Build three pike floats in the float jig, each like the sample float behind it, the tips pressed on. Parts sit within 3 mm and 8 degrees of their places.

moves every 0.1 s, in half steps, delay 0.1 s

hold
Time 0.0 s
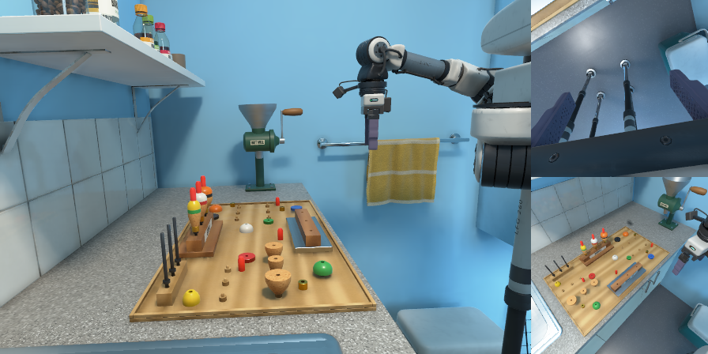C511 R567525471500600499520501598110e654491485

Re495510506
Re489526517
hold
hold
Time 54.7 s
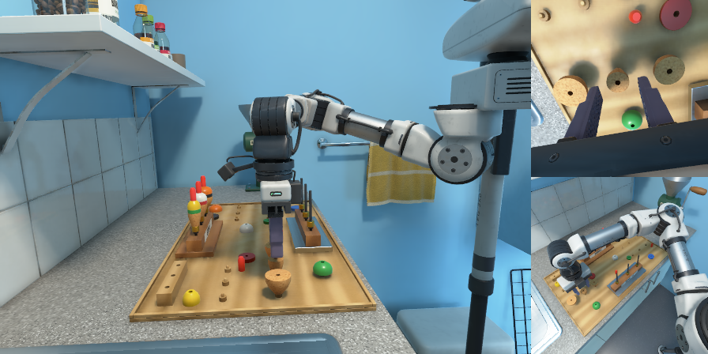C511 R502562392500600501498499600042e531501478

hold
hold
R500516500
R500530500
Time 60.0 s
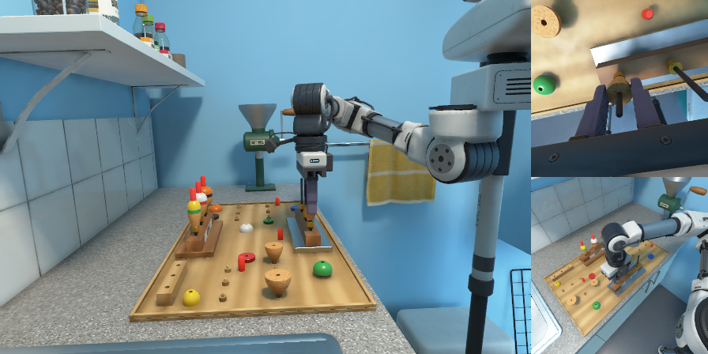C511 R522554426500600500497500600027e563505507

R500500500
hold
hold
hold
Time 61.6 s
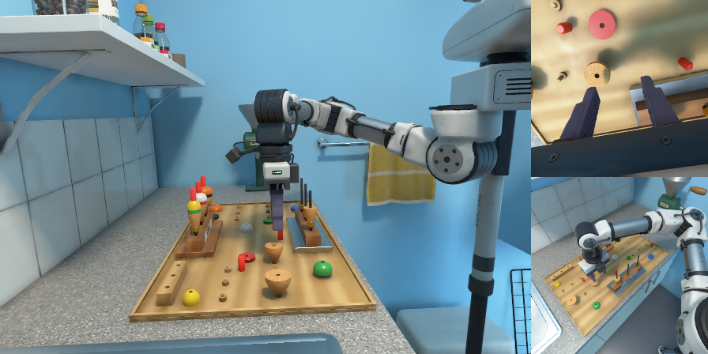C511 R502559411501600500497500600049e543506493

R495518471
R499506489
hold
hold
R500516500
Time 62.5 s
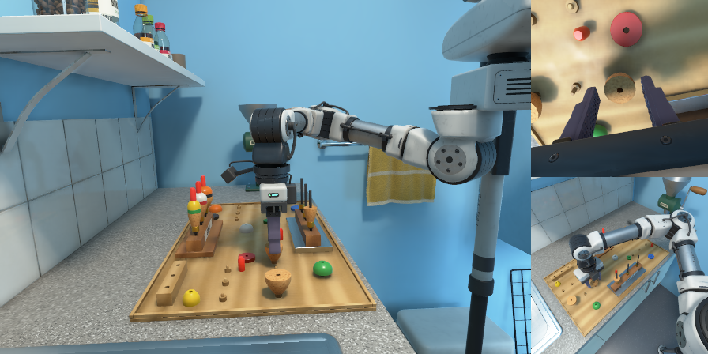C511 R502567407500600500497500600049e539510491

R500504500
hold
R500500500500500500478
hold
hold
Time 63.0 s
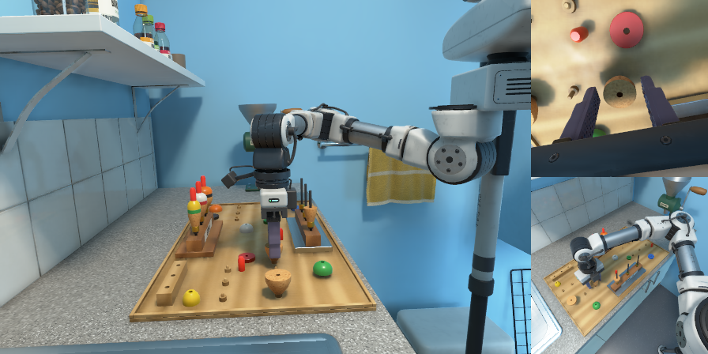C511 R502568407500600500497500600045e539510491

hold
hold
hold
hold
R500500500500500500490
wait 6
R502476504
R506448512
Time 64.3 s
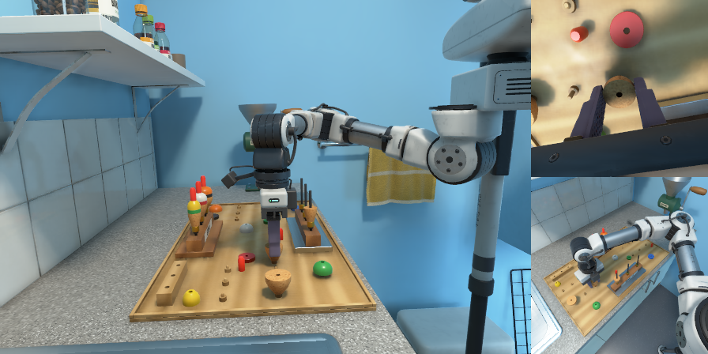C511 R502568407500600500497500600034e539509491

R514428531
R523426548
R532430563
R534434570e569472544
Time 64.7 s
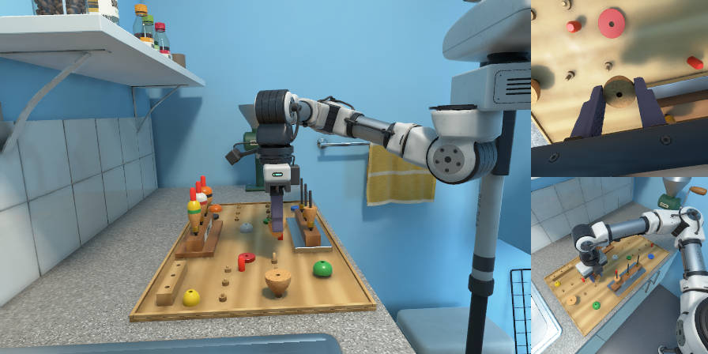C511 R504555413500600500497500600034e545505495

R536438571
R537438572
R537438572
R536440571
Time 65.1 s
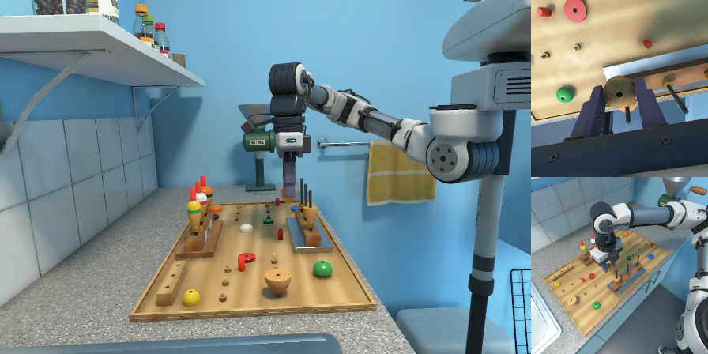C511 R513540429500600499497501600034e564500506

R531452565e567486525
R526466554e570470517
R519494538e553478511
R510518520e528500509
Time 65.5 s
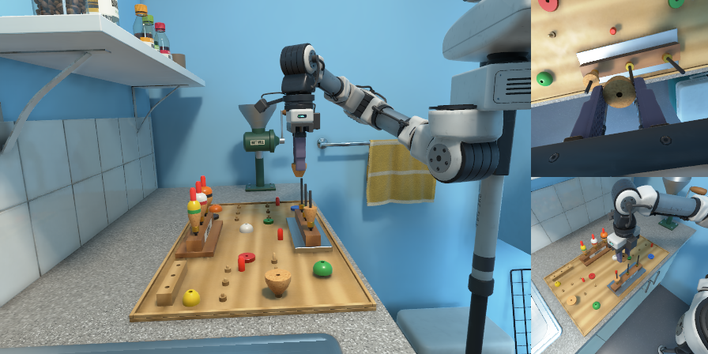C511 R518532441500600499497501600034e574497509

R504524508
R500510503502500501500
R500500500
hold
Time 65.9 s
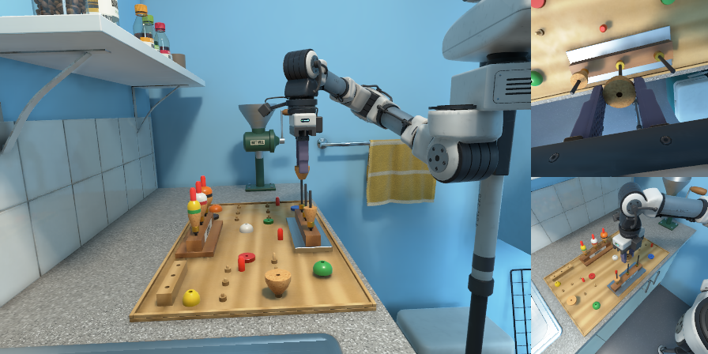C511 R520535444500600500497500600034e578498511

R501502498
R506510499
R511516499
R510520500
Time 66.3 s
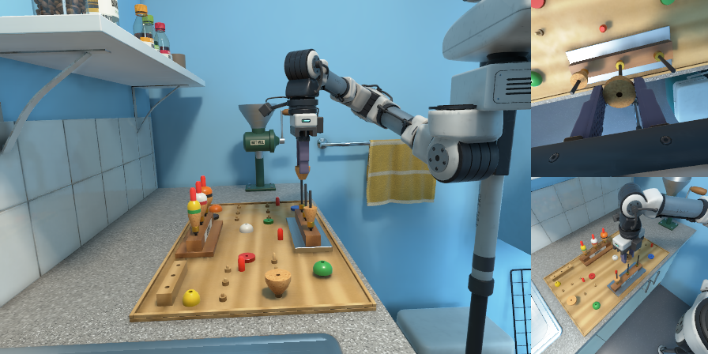C511 R520535444500600500497500600034e578498511

R504522501
R502532501
R500542500
R500556500
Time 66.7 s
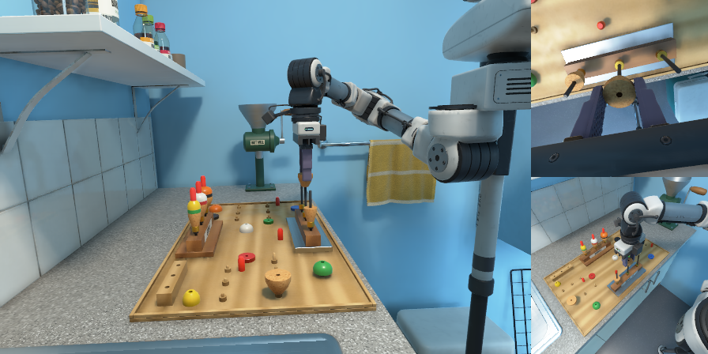C511 R521541444500600500497500600034e579501512

R500564500
R500556500
R501538498500500500513
R501520498
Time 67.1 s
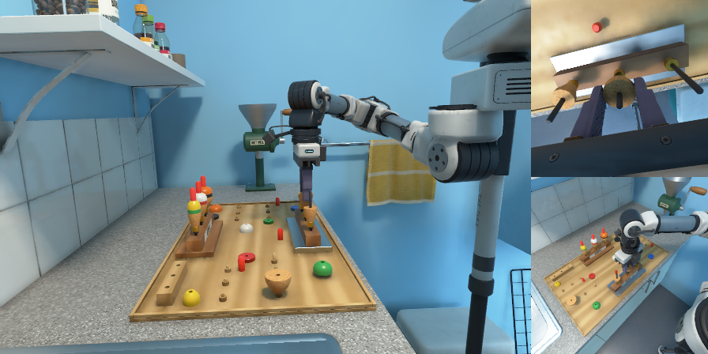C511 R521553444500600500497500600034e579507514

hold
hold
hold
hold
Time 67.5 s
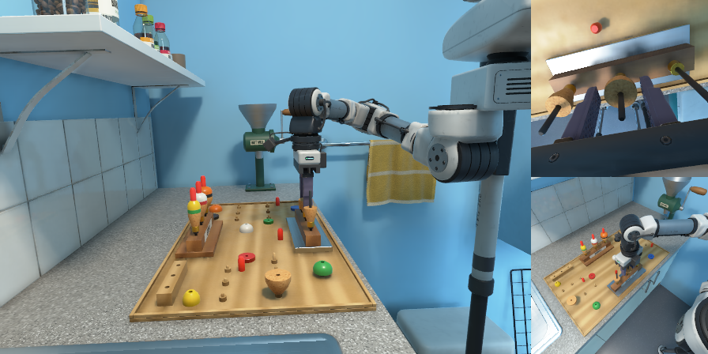C511 R522555444500600500497499600047e579507514

hold
R500472500
R498442499e501470493
R495418486e490454484
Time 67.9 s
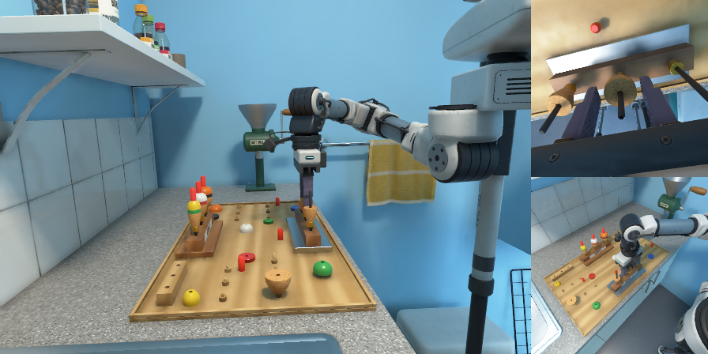C511 R522551444500600500497500600047e579505513

R491414470500500500509e474446475
R483436441e450448466
R477470419e431454456
R474506406e419468451
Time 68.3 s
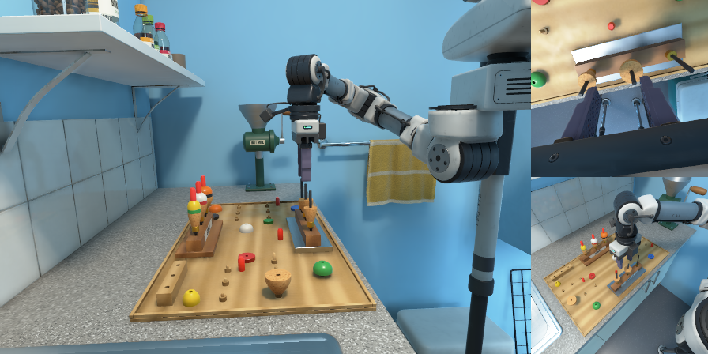C511 R520537437500600500497500600048e574496509

R473530405e419482451
R473544405e414496448
R472546407e405526449
R472546407e406532442
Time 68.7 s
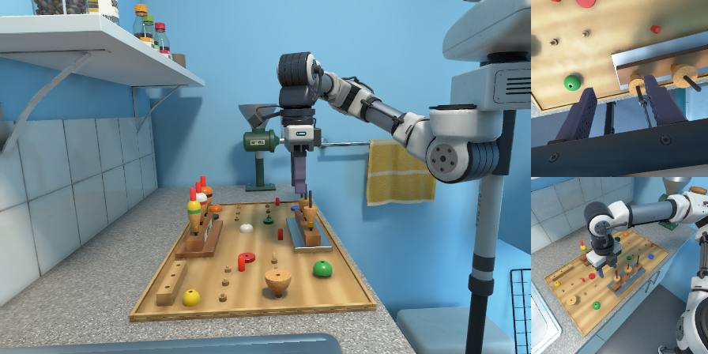C511 R514541418500600501497499600056e556492498

R474546406
R474546406497500500500
R474546406
R472546407
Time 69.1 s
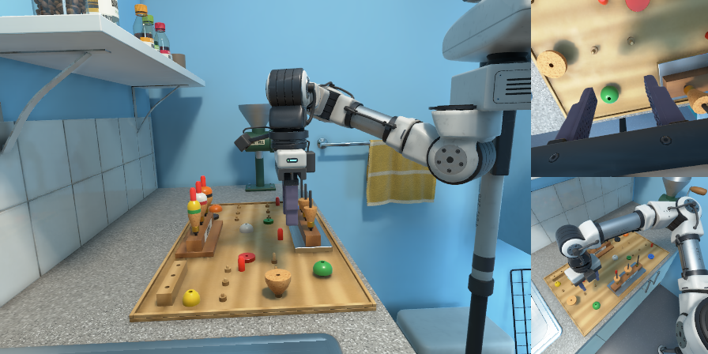C511 R508552396500600500497500600056e535497481

R475544409
R479538423
R483528444
R491514470
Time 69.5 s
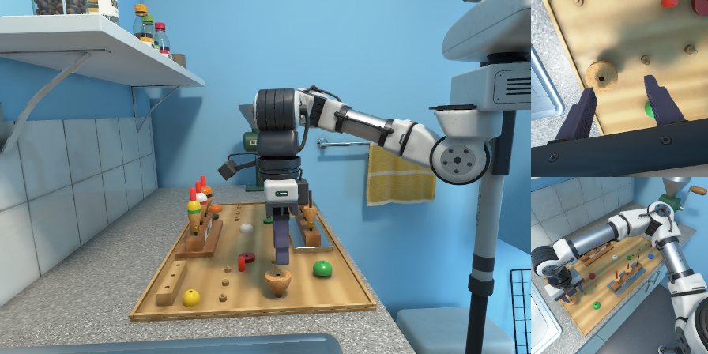C511 R504561379500600500497500600056e525500467

hold
R500500500500500500500
hold
R500504500
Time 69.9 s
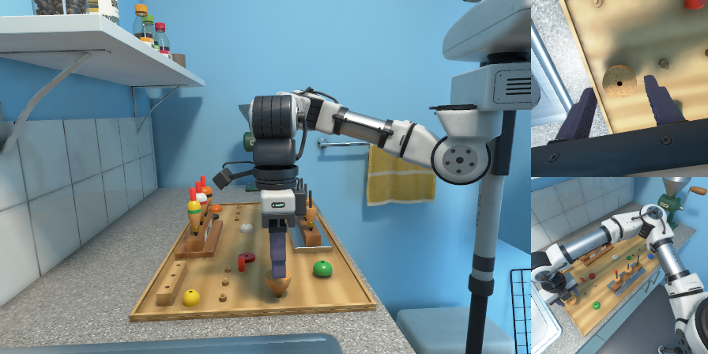C511 R503562376500600500497500600056e524500465

R499516502
R499530502
R500532500
R501526498
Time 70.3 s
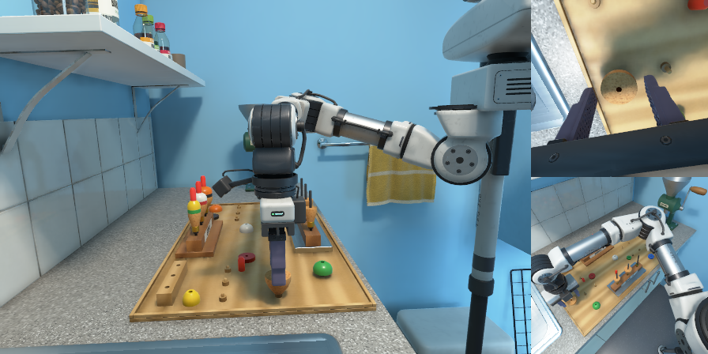C511 R503566377500600500497500600056e524502465

R500514500
hold
hold
R502500501500500500478
hold
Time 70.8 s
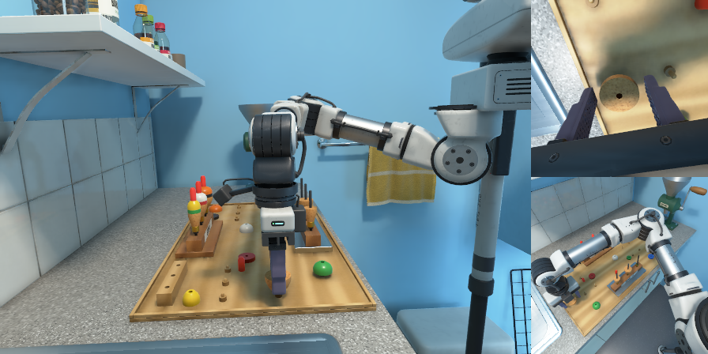C511 R503568376500600500497500600056e523503465

hold
hold
hold
hold
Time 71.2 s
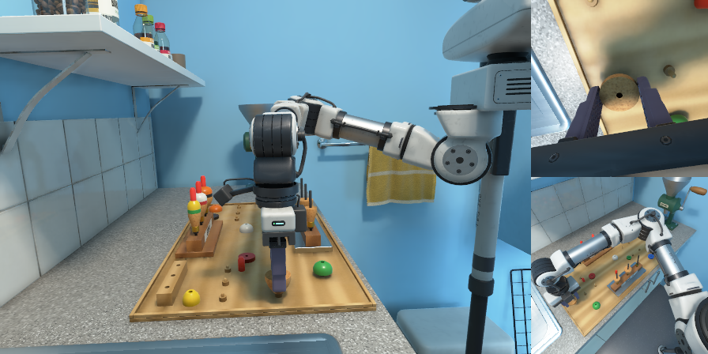C511 R503568377500600500497500600041e523503466

hold
R500500500500500500490
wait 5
R499472504
R498442516
R497426543
R495430568
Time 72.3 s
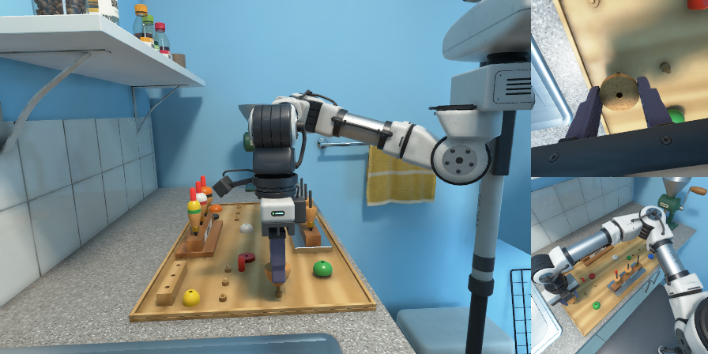C511 R503563378500600500497500600041e525501467

R497446589
R498462600
R501468605
R506470606
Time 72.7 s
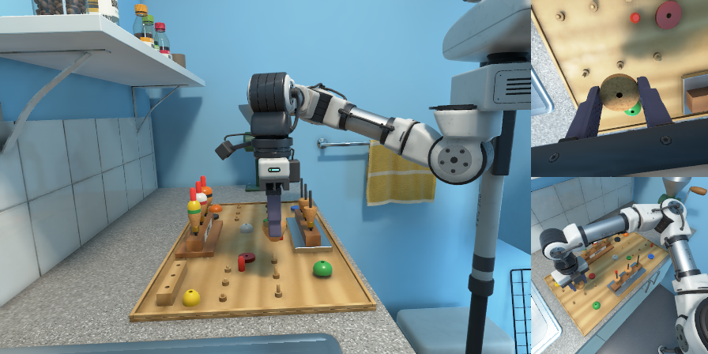C511 R502550397500600500497500600041e538497484

R510470604
R514470602e573496565
R517468602
R521470603
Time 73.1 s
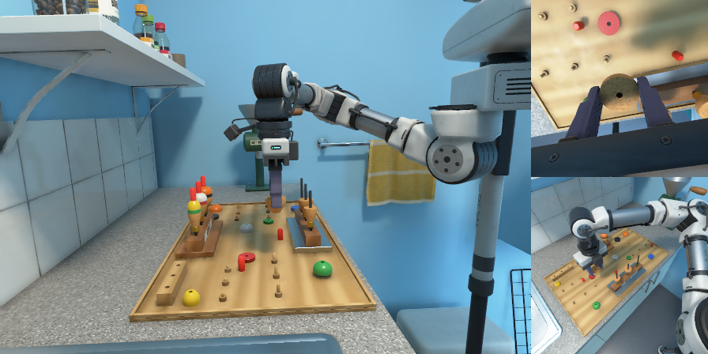C511 R504545416500600499497501600041e549498495

R525470604
R527470602
R532468599
R536470597503500500500e594488533
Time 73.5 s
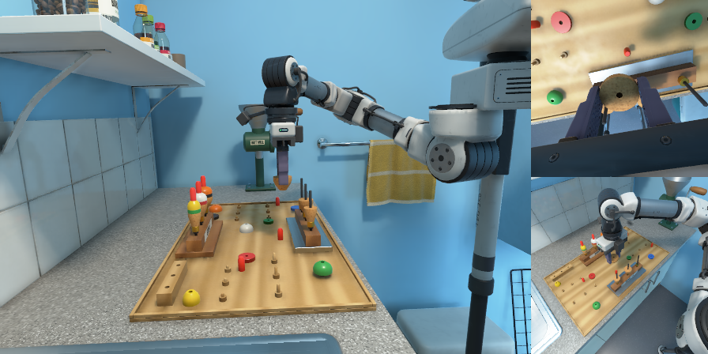C511 R508538437500600499497501600041e566499507

R537472592e601472523
R536476584e588484518
R527496559e559508516
R516516535
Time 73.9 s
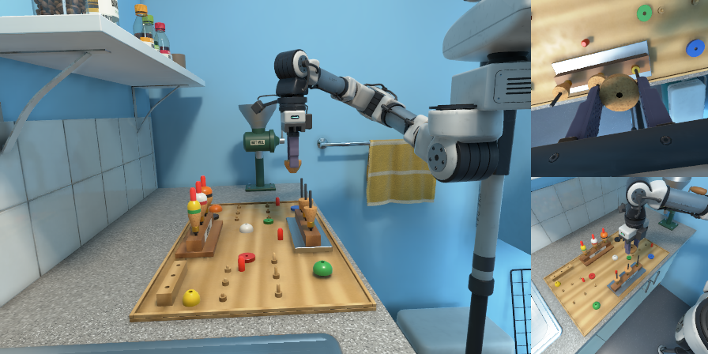C511 R517532458500600500497500600041e587498513

R506518515
hold
hold
R510508500
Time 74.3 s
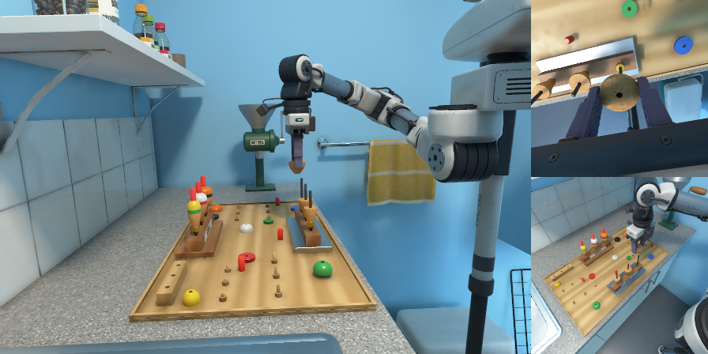C511 R518535461500600500497500600041e589500514

R520514500
R517518501
R507520501
R500530500
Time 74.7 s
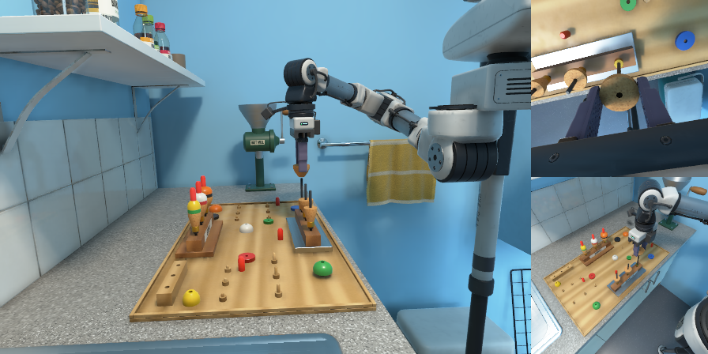C511 R521537461500600500497500600041e591501515

R500542500
R501556498
R500566500
R500558500499500502500
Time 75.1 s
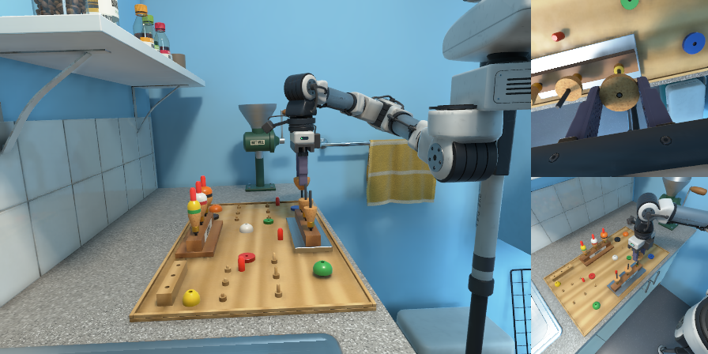C511 R521549461500600500497500600041e592507516

R500542500499500502513
R500522500
hold
hold
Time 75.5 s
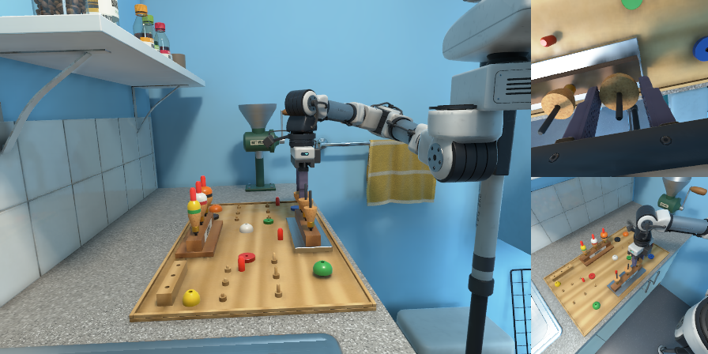C511 R521555461500600500497500600052e592511517

hold
hold
R495478503500508500500
R488458506500518500500
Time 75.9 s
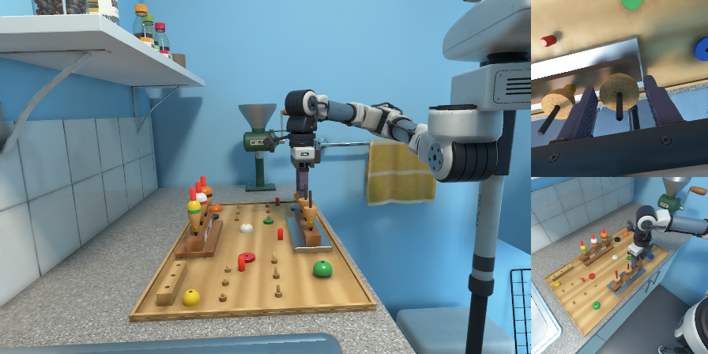C511 R521555461500600500497500600054e592511517

R478460508500528500500e492462491
R471478511500534500488
R467494513500538500500
R467502513500540500500
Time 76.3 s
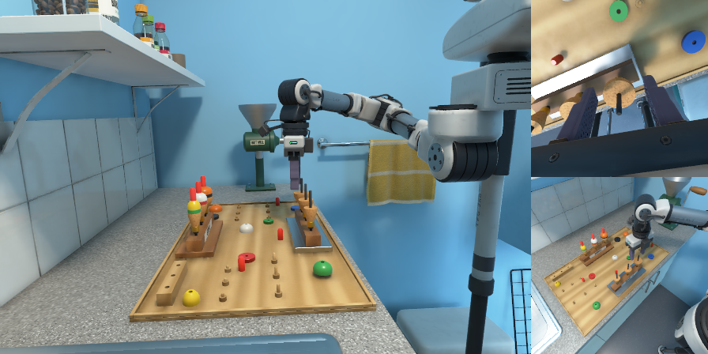C511 R516548463500600500518500598054e591505516

R467508513500540500500
R469510514500540500500
R469510511500538500500
R469512511500538500500
